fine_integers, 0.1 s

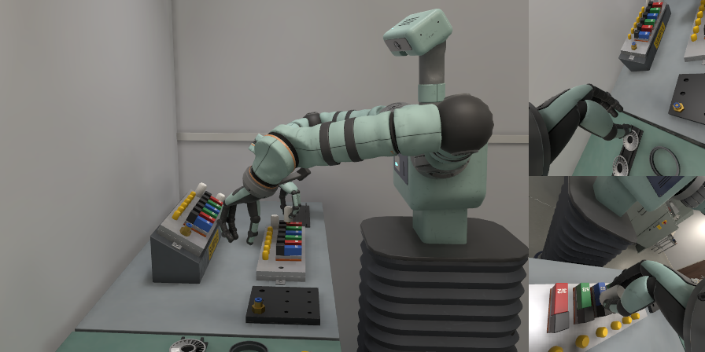R 371 -103 114, 0 1 -100, -70 72 0, 19, tips 12 23 104, 18 54 105, 3 55 105. L 451 398 218, 0 0 -100, -86 51 0, 25, tips 13 -21 105, 18 -58 105, 3 -58 105. Base. Camera 344 1320 549, 7 -97 -22, -100 -7 0
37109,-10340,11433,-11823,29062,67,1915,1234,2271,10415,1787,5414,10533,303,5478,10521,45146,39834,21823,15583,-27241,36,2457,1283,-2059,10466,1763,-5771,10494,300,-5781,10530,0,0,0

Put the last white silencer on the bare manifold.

36504,-14397,11309,-14318,27935,68,405,1334,3771,10015,1697,4491,10219,338,4998,10339,45153,39855,21806,15583,-27242,26,2500,1305,-2052,10386,1760,-5756,10493,302,-5857,10530,3,-13,0
